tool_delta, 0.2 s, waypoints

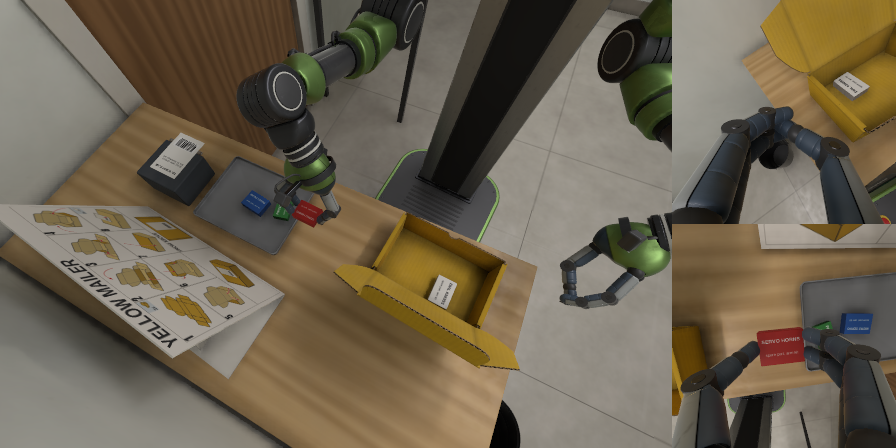R -84 545 274, -18 97 -14, -87 -9 48, 45, tips 0 -34 145, 12 28 147, -12 28 146. L 362 536 98, -61 56 -56, -43 35 83, 0, tips 0 -3 141, 12 1 144, -12 1 144. Base. Camera 670, -4 91 41, 100 5 0

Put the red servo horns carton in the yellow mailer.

R482343483500499505485t500511498i500491498m500492498 L500500500500501501501t500481487i500516490m500516490 B500501500
